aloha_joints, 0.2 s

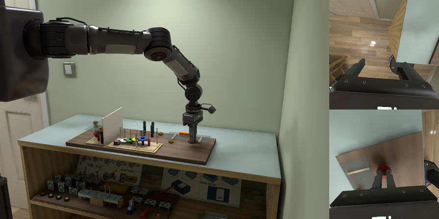R joints 88 59 -123 57 -59 17 13, 492 -549 57, 0 0 -100, -98 18 0, 12. L joints 142 57 -148 93 -78 25 115, 481 419 290, 0 0 -100, 0 -100 0, 110. Torso joints 838. Base. Camera -648 -799 497, 92 31 -25, 32 -95 0
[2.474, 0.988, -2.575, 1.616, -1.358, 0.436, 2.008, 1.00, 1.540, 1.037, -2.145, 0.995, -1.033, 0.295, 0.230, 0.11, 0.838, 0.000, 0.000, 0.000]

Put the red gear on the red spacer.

[2.479, 0.988, -2.575, 1.616, -1.363, 0.439, 2.006, 1.00, 1.685, 1.119, -2.153, 1.154, -1.140, 0.231, 0.264, 0.00, 0.835, 0.000, 0.000, 0.000]
